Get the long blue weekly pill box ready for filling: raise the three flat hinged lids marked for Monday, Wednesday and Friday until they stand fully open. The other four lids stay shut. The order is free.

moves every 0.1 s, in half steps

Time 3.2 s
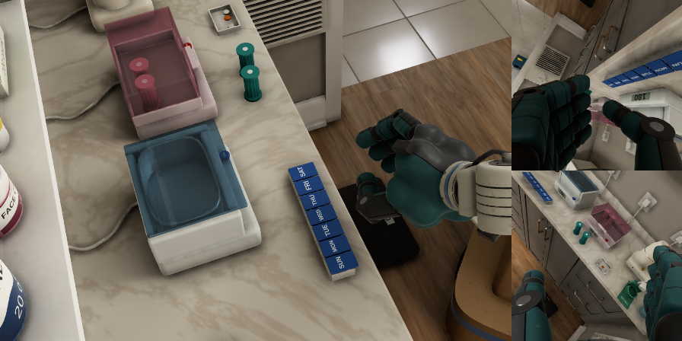C554 R525661535439556444421456542156t500404681i543593684m514593684r486593684l457593684e638656550 L530699389458565563436528428018t500523679i543479683m514479683r486479683l457479683e621611316

L500492502504496499500
L497492507508490500500
L492490510515484501500
L487486515520478499500
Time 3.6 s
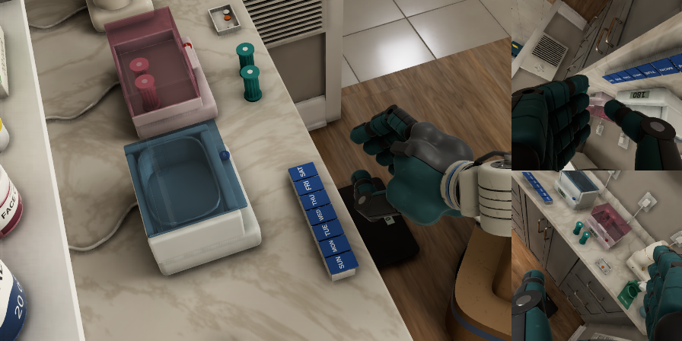C554 R525661535439556444421456542156t500404681i543593684m514593684r486593684l457593684e638656550 L528698391452560564444535425021t500525680i543478683m514478683r486478683l457478683e623614316

L484484518524472499500
L480482519530466497500
L477480518536460498500
L475476518542456496500
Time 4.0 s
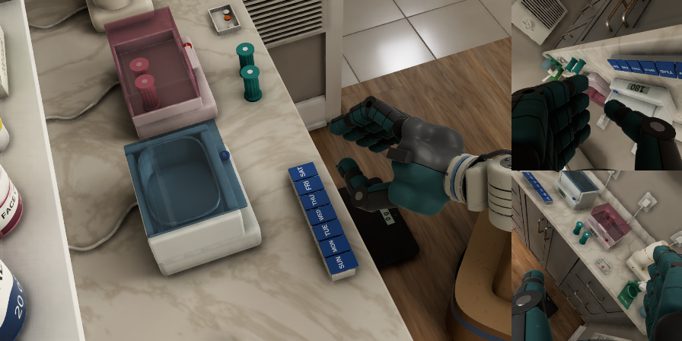C554 R525661535439556444421456542156t500404681i543593684m514593684r486593684l457593684e638656550 L522695395436546561466555424021t500525680i543478683m514478683r486478683l457478683e629625318

L474474514548454495500
L473474508554450494500
L476474503560448492500
L479476499564448492500
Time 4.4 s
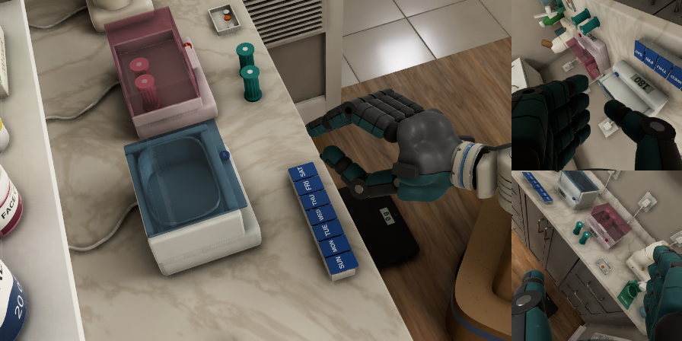C554 R525661535439556444421456542156t500404681i543593684m514593684r486593684l457593684e638656550 L516690397416527548497585447021t500525680i543478683m514478683r486478683l457478683e637641324

L484478493568446491500
L489482488570446490500
L496488482572446492500
L504494483572448494500
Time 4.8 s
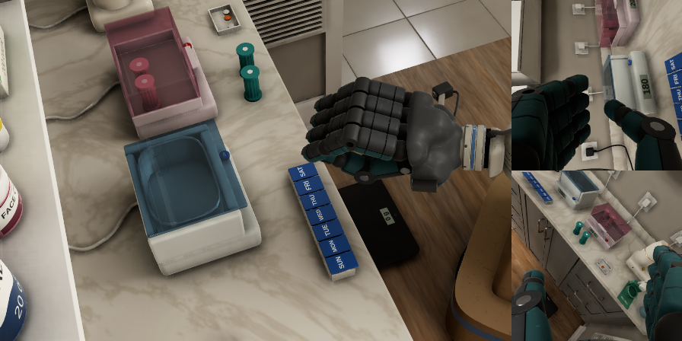C554 R525661535439556444421456542156t500404681i543593684m514593684r486593684l457593684e638656550 L513687393403514520515599502021t500525680i543478683m514478683r486478683l457478683e646658337

L510502481572448492500
L517508484570450492500
L524514486569452495500
L528518489565452495500
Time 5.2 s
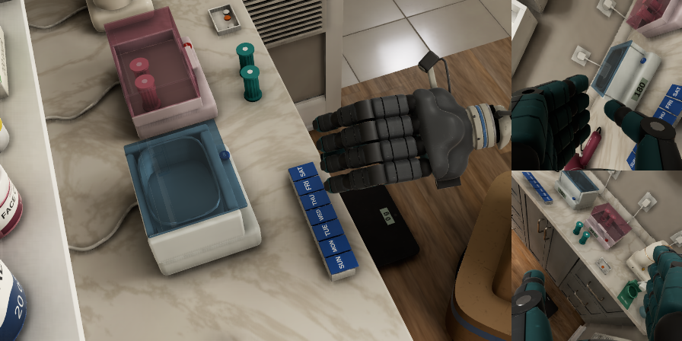C554 R525661535439556444421456542156t500404681i543593684m514593684r486593684l457593684e638656550 L517690389402517490508581558021t500525680i543478683m514478683r486478683l457478683e654671355

L529522493560456494500
L533522499556460495500
L533522503550462495500
L534522506544466496500
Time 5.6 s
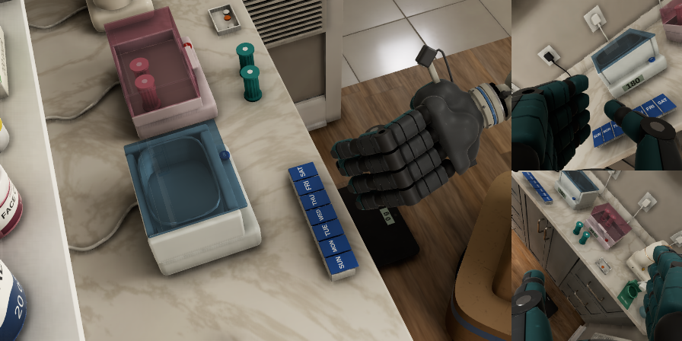C554 R525661535439556444421456542156t500404681i543593684m514593684r486593684l457593684e638656550 L523695389408528472491554584021t500525680i543478683m514478683r486478683l457478683e659678372

L531518509538470497500
L527516508532476497500
L523514509524480497500
L518508506516486498500
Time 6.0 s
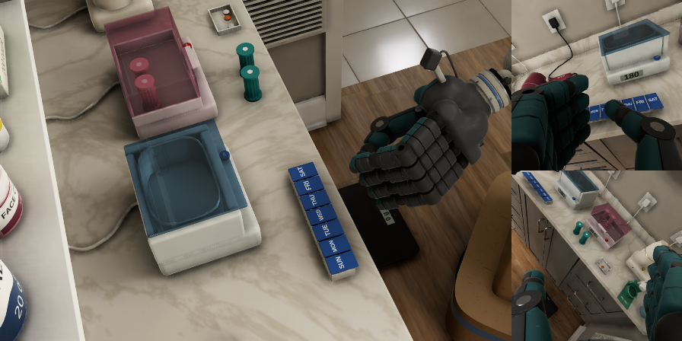C554 R525661535439556444421456542156t500404681i543593684m514593684r486593684l457593684e638656550 L529700391416539462473531591021t500525680i543478683m514478683r486478683l457478683e661681384

L512502506510492500500
hold
hold
L502496500500500500500
hold
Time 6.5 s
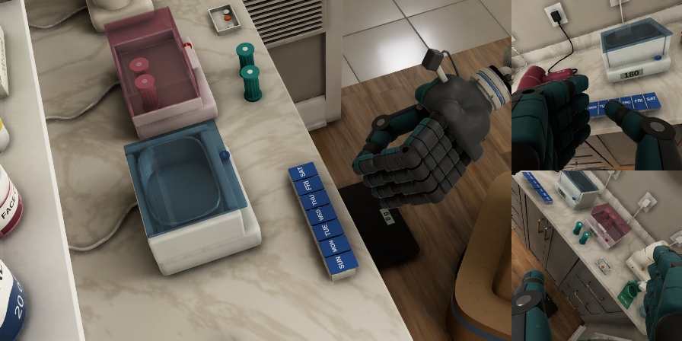C554 R525661535439556444421456542156t500404681i543593684m514593684r486593684l457593684e638656550 L530700391417541461471528591021t500525680i543478683m514478683r486478683l457478683e661681386

L500498498
L488500491
L476506485
L471520482
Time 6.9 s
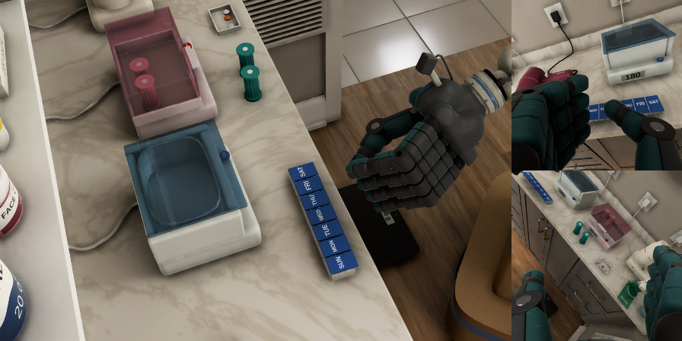C554 R525661535439556444421456542156t500404681i543593684m514593684r486593684l457593684e638656550 L527701389417541461471528591021t500525680i543478683m514478683r486478683l457478683e657681382

L473532482
L476546485
L483556489
L490558494
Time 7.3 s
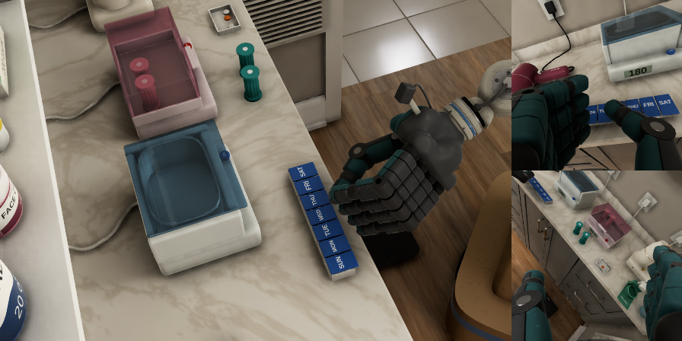C554 R525661535439556444421456542156t500404681i543593684m514593684r486593684l457593684e638656550 L521712386417540461471528591021t500525680i543478683m514478683r486478683l457478683e651681377

L493552497
L494534499
L494514499
L498502498
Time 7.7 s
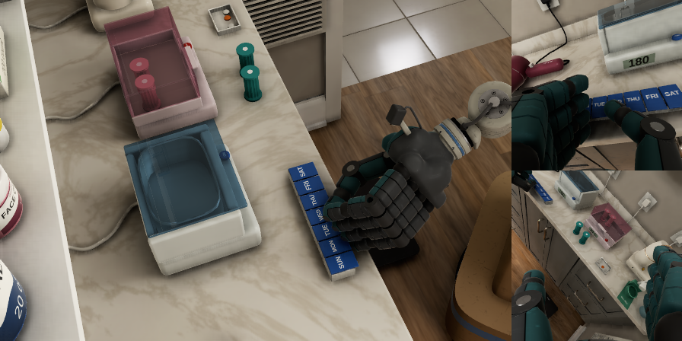C554 R525661535439556444421456542156t500404681i543593684m514593684r486593684l457593684e638656550 L519720385417540461471528591021t500525680i543478683m514478683r486478683l457478683e649682378

hold
hold
L498498498
L493498497
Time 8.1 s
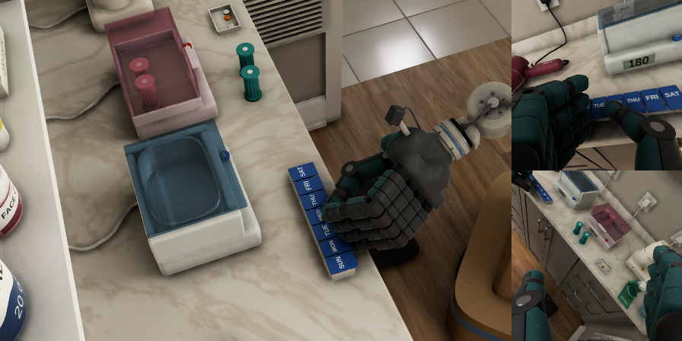C554 R525661535439556444421456542156t500404681i543593684m514593684r486593684l457593684e638656550 L519720385417540461471528592021t500525680i543478683m514478683r486478683l457478683e649682378

L495506497
L500514498500500498500
L502518500494500493500
L502520500489500488500t500503501
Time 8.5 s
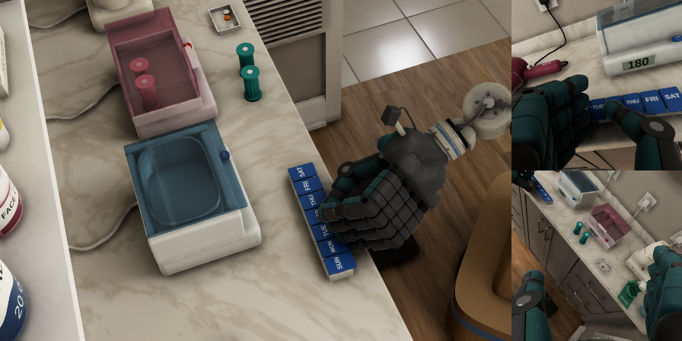C554 R525661536439556444421456542156t500404681i543593684m514593684r486593684l457593684e638656550 L517721385417540461471529591019t500523680i543478683m514478683r486478683l457478683e647682378

L502518500486500483500
L502518498483500479500
L501516496483502481500t500507502
L503516495486502483500t500509502
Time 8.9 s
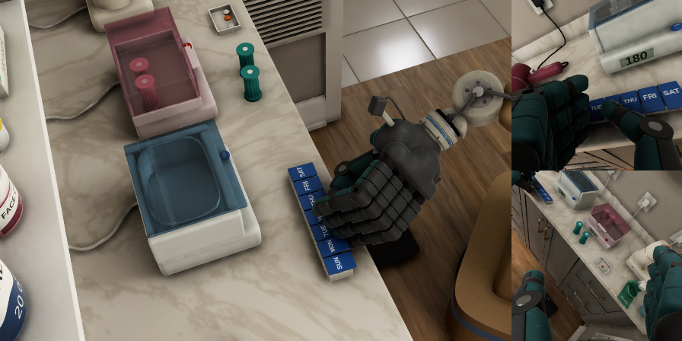C554 R525661536439556444421456542156t500404681i543593684m514593684r486593684l457593684e638656550 L516720386421543457474539588016t500520679i543478683m514478683r486478683l457478683e643683381

L505518493491500486500t500510503
L505518493494500491500t500512503
Lt500513504
Lt500514504
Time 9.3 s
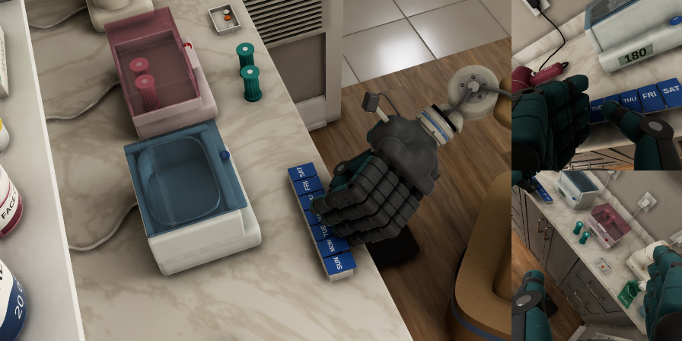C554 R525661536439556444421456542156t500404681i543593684m514593684r486593684l457593684e638656550 L516720387423545455476545586016t500520678i543478683m514478683r486478683l457478683e642683382

L508518492499500496500t500515504
L512514491507500503500t500516504
L516510490515498511500t500516504
L518504490518498516500t500516504
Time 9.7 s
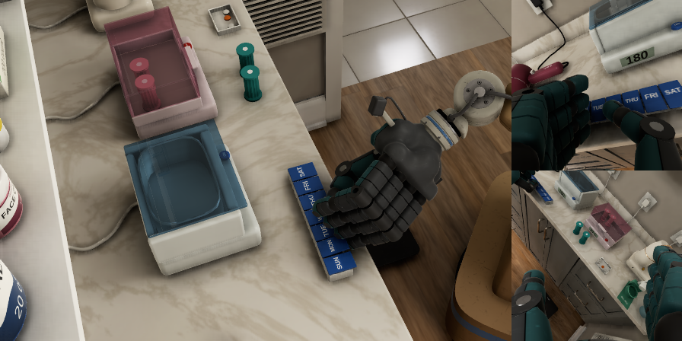C554 R525661535439556444421457542156t500404681i543593684m514593684r486593684l457593684e638656550 L517720386420543458474538589020t500524680i543478683m514478683r486478683l457478683e645683380

L519498494518500514500t500515504
R504496499 L523492501512500508500
L524484505
L522472507t500504501
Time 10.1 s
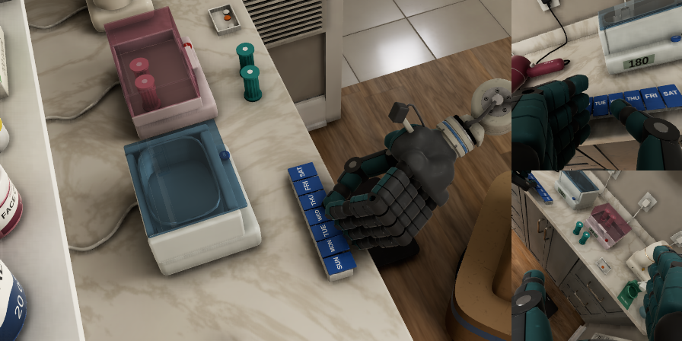C554 R525661535439556444421456542156t500404681i543593684m514593684r486593684l457593684e638656550 L520719385417541461471527592031t500535683i543478683m514478683r486478683l457478683e651682378

L520464506t500493498
R504498501 L515474503t500490497
L506488501t500490497
Lt500493498
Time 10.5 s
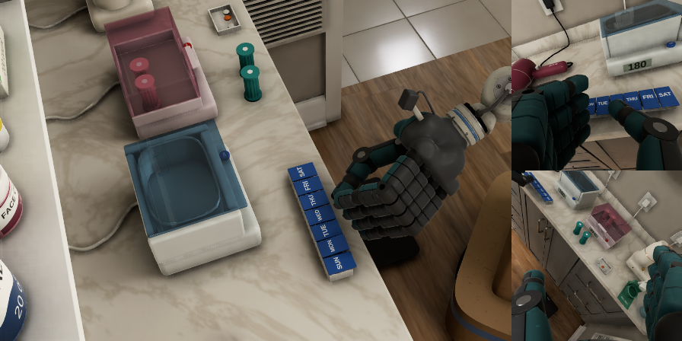C554 R525661535439556444421456542156t500404681i543593684m514593684r486593684l457593684e638656550 L523714386417541461471528592027t500531682i543478683m514478683r486478683l457478683e653681378

hold
hold
hold
L504494501
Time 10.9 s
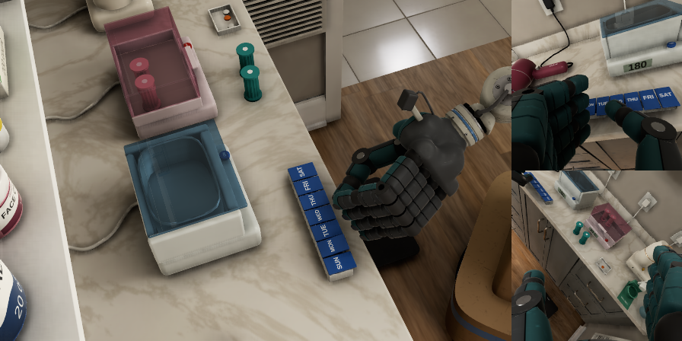C554 R525661535439556444421456542156t500404681i543593684m514593684r486593684l457593684e638656550 L523714386417541461471528592023t500526680i543478683m514478683r486478683l457478683e653681378

R504496501 L505492503
L505494503
hold
hold
L498500498
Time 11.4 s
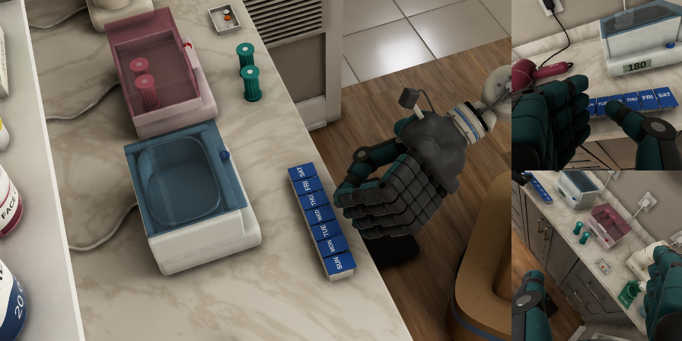C554 R525661535439556444421456542156t500404681i543593684m514593684r486593684l457593684e638656550 L523713386417541461471528592023t500526680i543478683m514478683r486478683l457478683e654681379

L491502496
L487510495
L487516497500502502500
L491522498
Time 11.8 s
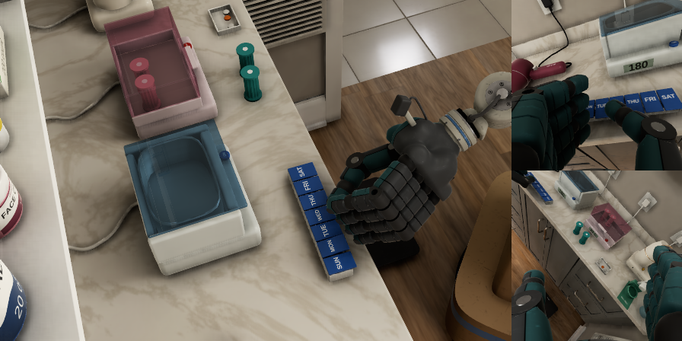C554 R525661535439556444421456542156t500404681i543593684m514593684r486593684l457593684e638656550 L520716385417541462471528592023t500526680i543478683m514478683r486478683l457478683e651681377

L493522497
L489514496
L487504495
L491508498
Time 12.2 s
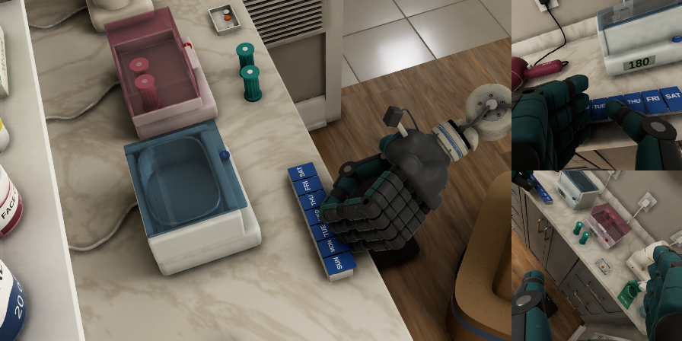C554 R525661535439556444421456542156t500404681i543593684m514593684r486593684l457593684e638656550 L517720384417540462471527592022t500526680i543478683m514478683r486478683l457478683e648681377

L498518500498500498500
L502520502494500493500
L502524502491502488500
L500524500486502483500t500502501r500501500l500501500
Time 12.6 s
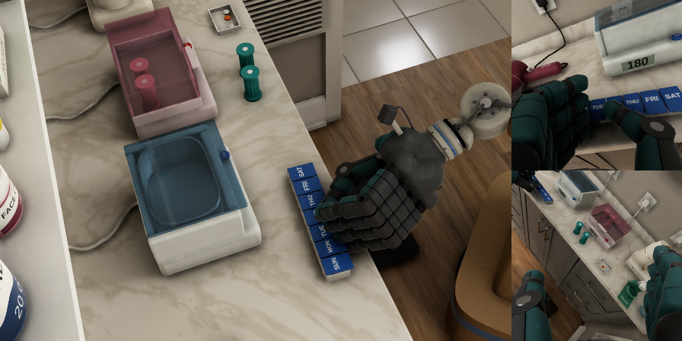C554 R526661536439556444421456542156t500404681i543593684m514593684r486593684l457593684e638656550 L516720385417540461472531591020t500523679i543477683m514477683r486477683l457477683e646682378

L502522498483500481500t500504502
L501520496483500481500t500506503
L503520493485500481500t500508503l500501500
L504520491t500511503
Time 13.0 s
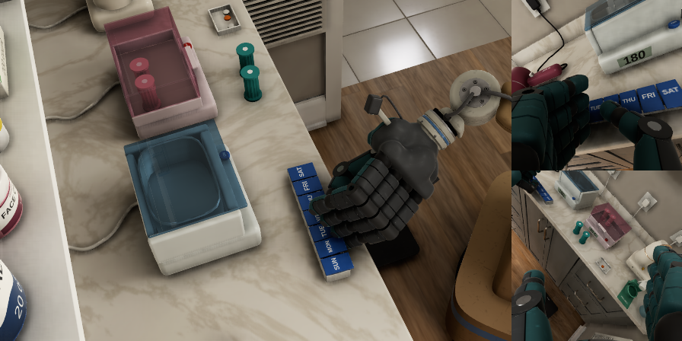C554 R525661536439556444421456543156t500404681i543593684m514593684r486593684l457593684e638656550 L515720387421543457476542587015t500518678i543478683m514478683r486478683l457478683e642683381

Lt500513504
L506522488497500495500t500514504
Lt500515504
L506522490499498496500t500516504
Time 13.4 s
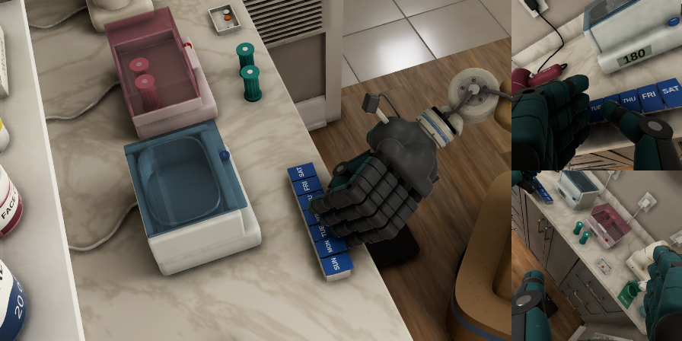C554 R525661536439556444421456542156t500404681i543593684m514593684r486593684l457593684e638656549 L515720387422544457477544587015t500519678i543478683m514478683r486478683l457478683e642683381

L512516489507498503500t500517505
L516510488515500511500t500518505
L518502490518500514500t500518505
L519496494518498514500t500517504
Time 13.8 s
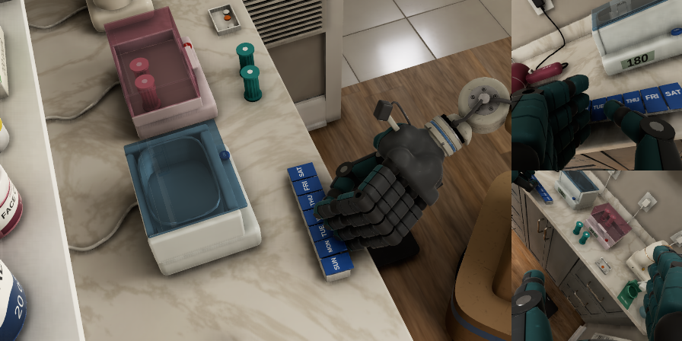C554 R525661535439556444421456542156t500404681i543593684m514593684r486593684l457593684e638656550 L517720385418541461473533590022t500526681i543478683m514478683r486478683l457478683e646682378

R504496499 L523490501512500508500
L526484504t500509501
L524472507500500500500t500501500
L522464505t500491498
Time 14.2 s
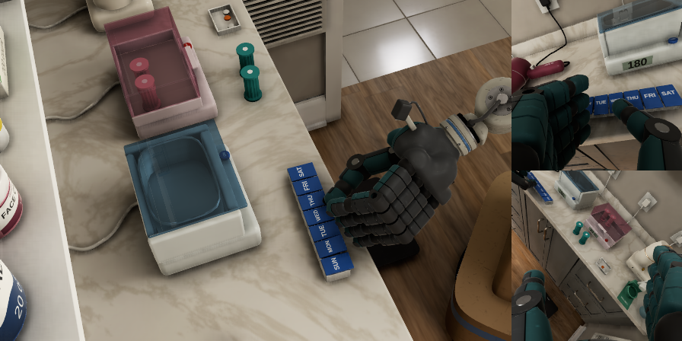C554 R525661535439556444421457542156t500404681i543593684m514593684r486593684l457593684e638656550 L521717385417541463472528592034t500538683i543478683m514478683r486478683l457478683e652681377

L513474503t500488497
R504498501
hold
hold
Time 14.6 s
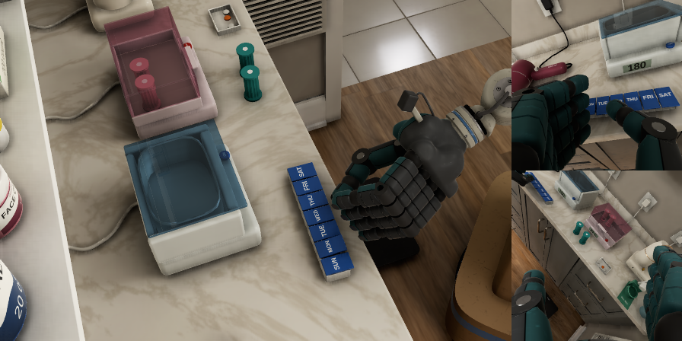C554 R525661535439556444421456542156t500404681i543593684m514593684r486593684l457593684e638656550 L523714386417541462472528592024t500528681i543478683m514478683r486478683l457478683e653681377

L494502499
L485508495498502500500
L483520496
L485530495500502500500
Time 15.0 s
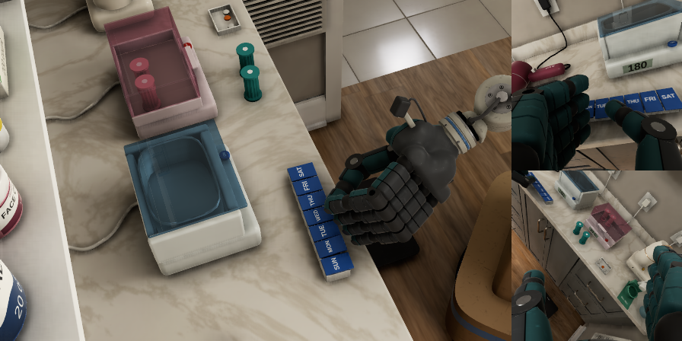C554 R525661535439556444421456542156t500404681i543593684m514593684r486593684l457593684e638656550 L519717385416540463473528592022t500526680i543478683m514478683r486478683l457478683e650681376

L485520495
L487506497
L492508500
R504496501 L498516500
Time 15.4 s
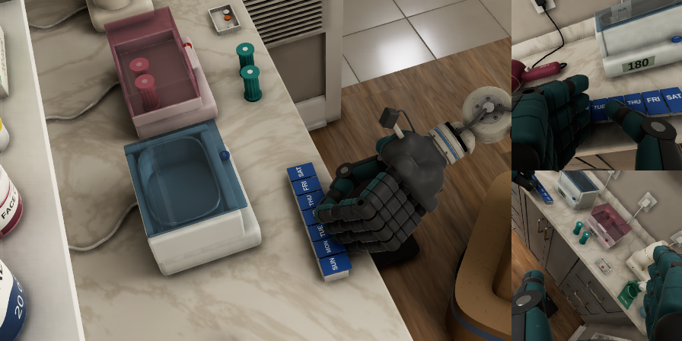C554 R525661535439556444421456542156t500404681i543593684m514593684r486593684l457593684e638656550 L516720384416540464473528592022t500526680i543478683m514478683r486478683l457478683e647681376

L502520500495500495500
L500522500489500488500
L500522500486502483500
L500522498483502481500
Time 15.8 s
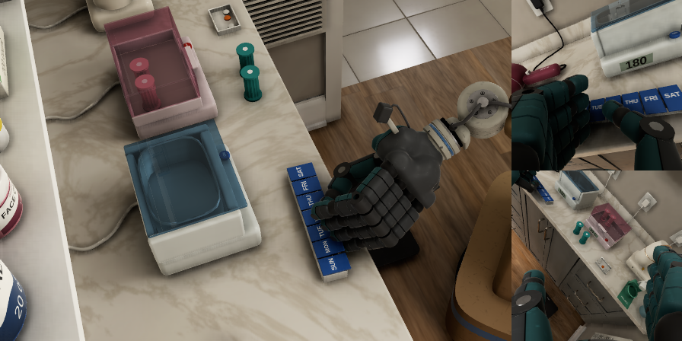C554 R526661536439556444421456542156t500404681i543593684m514593684r486593684l457593684e638656550 L515720385417540461474533591019t500522679i543477683m514477683r486477683l457477683e644682378

L501520496483500481500t500505502
L503518493484500483500t500508503
L504520491489500488500t500510503
Lt500511504
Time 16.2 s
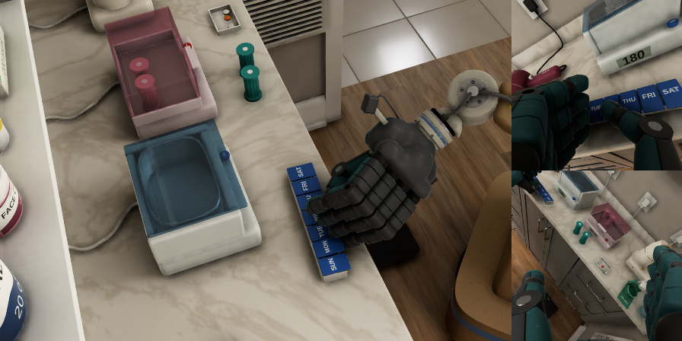C554 R525661536439556444421456542156t500404681i543593684m514593684r486593684l457593684e638656550 L515720387421544457478545587015t500519678i543478683m514478683r486478683l457478683e641683380

Lt500513504
Lt500514504
Lt500515505
L508518490504500499500t500516505
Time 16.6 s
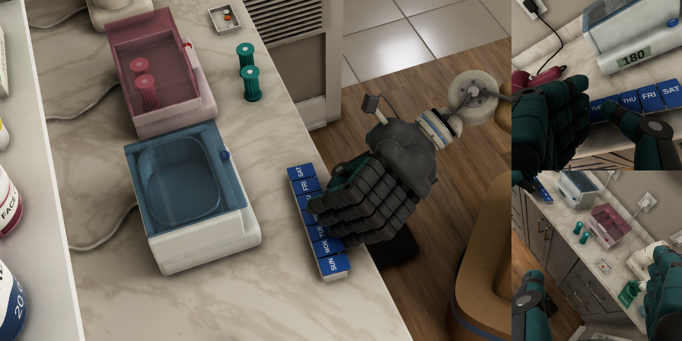C554 R525661536439556444421456542156t500404681i543593684m514593684r486593684l457593684e638656550 L515720387421544458478545587016t500520678i543478683m514478683r486478683l457478683e641683380

L513512487512500508500t500517505
L518504488517498512500t500517505
L519498492520498514500t500516504
R504496499 L520492497515500511500t500514503
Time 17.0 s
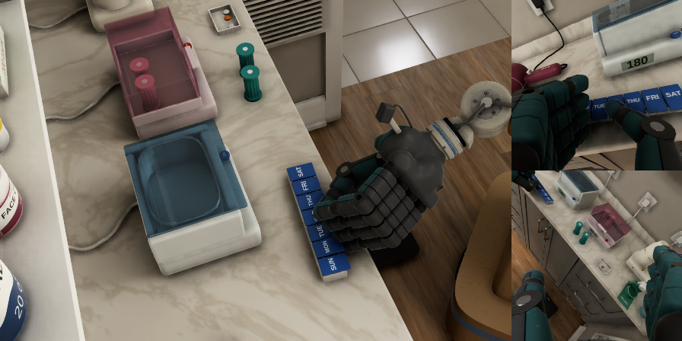C554 R525661535439556444421456542156t500404681i543593684m514593684r486593684l457593684e638656550 L516720385417541462475533591023t500527681i543478683m514478683r486478683l457478683e647682376

L523488503
L526476506t500505500
L524464507t500493498
L517468504t500489497
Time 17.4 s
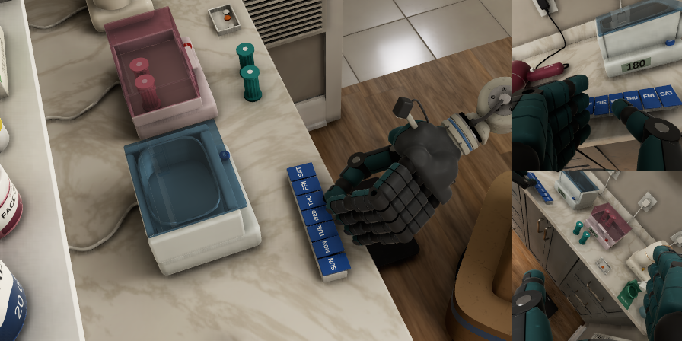C554 R525661535439556444421456542156t500404681i543593684m514593684r486593684l457593684e638656550 L521715385416540464474528592033t500536683i543478683m514478683r486478683l457478683e652681376

L506484501t500489497
hold
hold
hold
